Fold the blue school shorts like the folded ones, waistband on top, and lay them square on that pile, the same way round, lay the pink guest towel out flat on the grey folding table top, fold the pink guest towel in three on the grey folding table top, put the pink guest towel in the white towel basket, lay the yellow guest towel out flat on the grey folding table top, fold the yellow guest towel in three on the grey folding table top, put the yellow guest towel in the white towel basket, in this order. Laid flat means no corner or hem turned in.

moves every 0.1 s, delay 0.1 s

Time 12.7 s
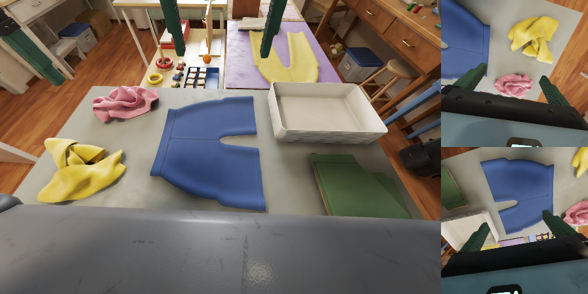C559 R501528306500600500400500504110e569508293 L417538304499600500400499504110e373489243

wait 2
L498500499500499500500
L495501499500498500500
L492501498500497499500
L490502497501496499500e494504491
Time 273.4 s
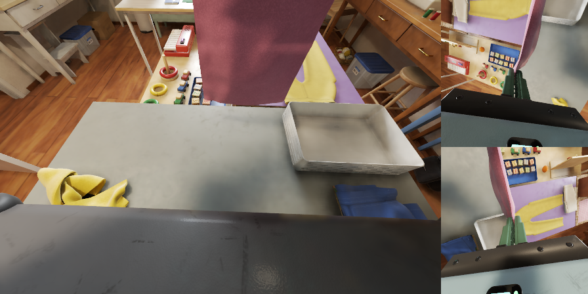C559 R545491336480592534503466594004e598489274 L490491338521592533498534406004e427488287

hold
hold
hold
R496507501 L496508501
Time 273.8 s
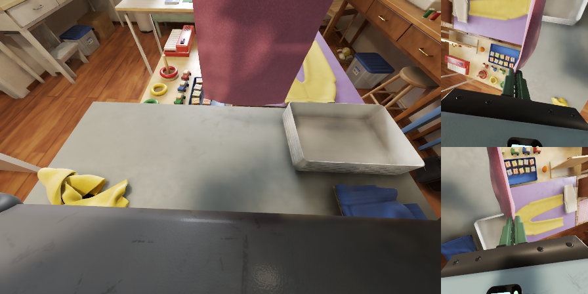C559 R545491336480592534503466594004e598489274 L490491338521592533498534406004e427488287

R492515502 L492515503
R490520503 L489520503500501500500
R490522502 L489522502
R491524500500501500500 L490524500
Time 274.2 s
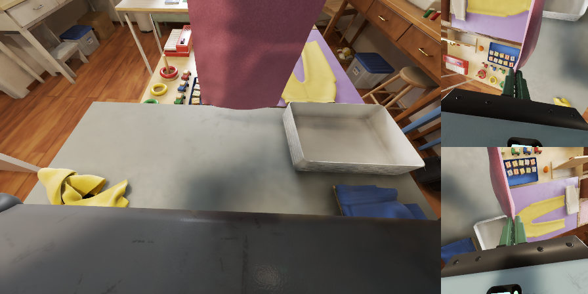C559 R542498337480592534503466594004e599492275 L486498339521592533497534406004e422492288

R491526498 L490525499
R491527496 L491527497500501499500
R492527494 L492527493
R494525488 L494525486499500501500e481510498
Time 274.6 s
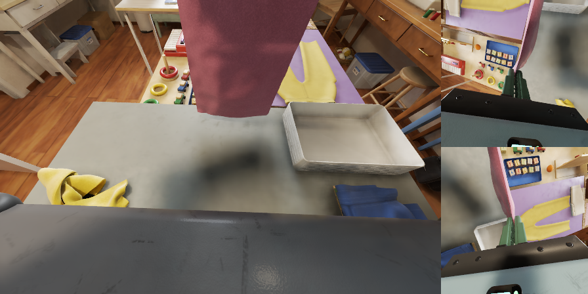C559 R538509336481592534504466594004e602497277 L482509338522592533496534406004e413499290

R496522480499500499500 L496522480498499501500
R497520474498500499500 L498520474498499501500
R498521471497500499500 L498521470497500501500
R498521472497500499500e512504493 L498521471497500501500
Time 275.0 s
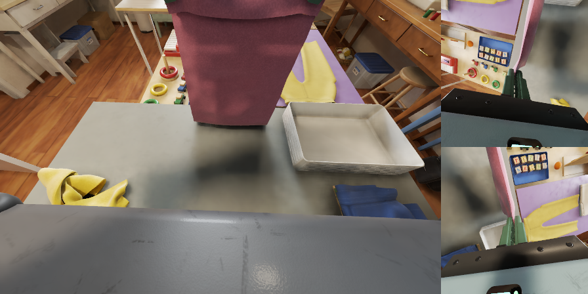C559 R536519327482593532504468595004e607501276 L481519329521593531497532405004e405504289

R499522473497500499500e511503493 L498522474497500501500
R499522474497500500500 L499522474497500501500
R499522475497500500500 L499523474496500500500
R499522475496500500500 L499523474496500500500
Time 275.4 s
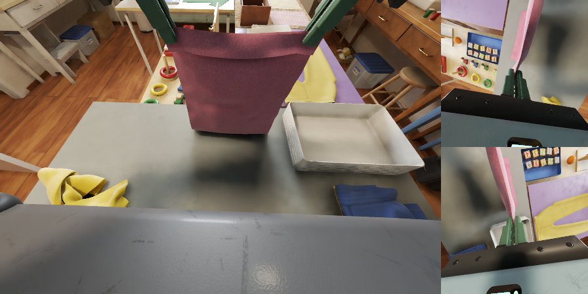C559 R535529315483594528504472596004e612503273 L480529317519594527496528404004e400507288

R499522475496500500500 L499522475496500500500e493504497
R499522477497500500500 L500521476497500501500e489489489
R499522478497500500500 L500521478497500501500e488470478
R500521478497500500500 L499520478497500500500e490463473
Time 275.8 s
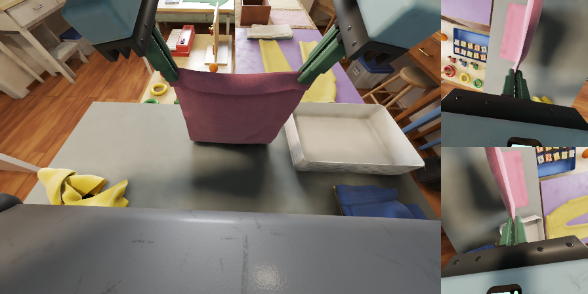C559 R535539304483596524504476597004e616506272 L480539307519596523496524403004e396508286

R500520480497500499500 L498519480497500500500e494465474
R499518482497499499500 L499518482497500500500e499469477
R499518483497499500500 L499518483497500500500e502474480
R500517484 L499516484497500500500e503480484
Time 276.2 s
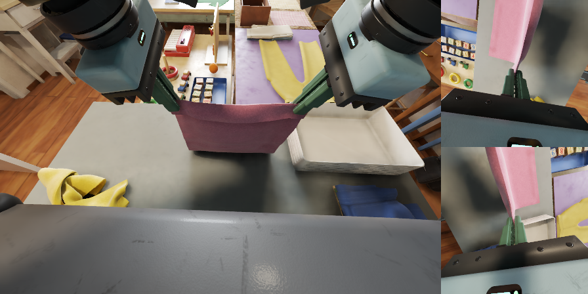C559 R535547296483597520503480598004e618509271 L479547298518596519496520402004e393492275

R500514487498500500500 L499513487e503487490
R499508492 L499508493498500500500e502495496
hold
R500500500499500500500
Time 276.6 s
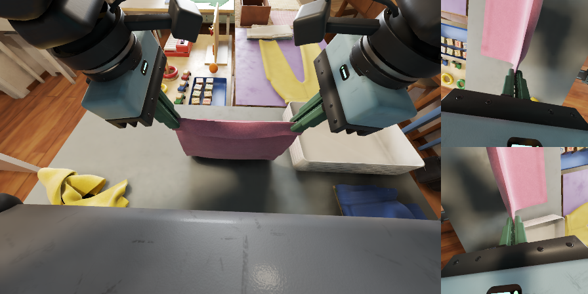C559 R534552291483597518504482598004e619511271 L479552294518597517496518402004e394486270

hold
hold
hold
hold
